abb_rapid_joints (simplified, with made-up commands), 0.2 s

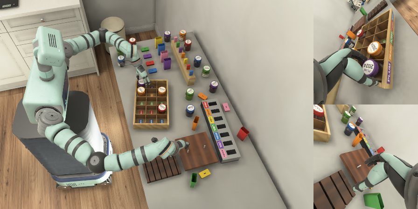R joints 78 64 -48 59 116 -78 0, 674 -358 983, 0 0 -100, 87 50 0, 72, tips 12 -3 105, 18 81 105, 3 82 105. L joints 62 59 -42 109 97 -78 30, 526 138 925, -2 -2 -100, -65 76 0, 64, tips 12 -1 105, 18 -77 106, 3 -77 105. Torso joints 199. Base. Camera 520 -878 2158, 5 56 -82, 100 -9 0
T_ROB_R: MoveAbsJ [78.0,63.9,-48.1,58.7,115.7,-77.5,0.2], v10, fine, tool0;
T_ROB_R: g_MoveTo 72.0;
T_ROB_R: Set_thumb [12.5,-3.0,104.7];
T_ROB_R: Set_index [18.3,81.3,105.4];
T_ROB_R: Set_middle [3.5,81.8,105.4];
T_ROB_L: MoveAbsJ [62.5,58.9,-41.9,108.6,97.3,-77.7,29.5], v10, fine, tool0;
T_ROB_L: g_MoveTo 63.7;
T_ROB_L: Set_thumb [12.4,-0.9,104.6];
T_ROB_L: Set_index [18.0,-77.2,105.6];
T_ROB_L: Set_middle [3.1,-77.2,105.4];
Set_torso [199.0];
Set_base [0.0,0.0,0.0];

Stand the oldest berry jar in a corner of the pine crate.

T_ROB_R: g_MoveTo 72.1;
T_ROB_R: Set_thumb [12.5,-2.9,104.7];
T_ROB_R: Set_index [18.2,81.5,105.4];
T_ROB_R: Set_middle [3.6,82.1,105.3];
T_ROB_L: MoveAbsJ [62.9,59.2,-41.8,108.9,97.8,-78.0,30.0], v20, fine, tool0;
T_ROB_L: g_MoveTo 63.9;
T_ROB_L: Set_thumb [12.5,-0.9,104.6];
T_ROB_L: Set_index [18.0,-77.2,105.5];
T_ROB_L: Set_middle [3.2,-77.4,105.4];
Set_base [0.2,-0.2,0.0];
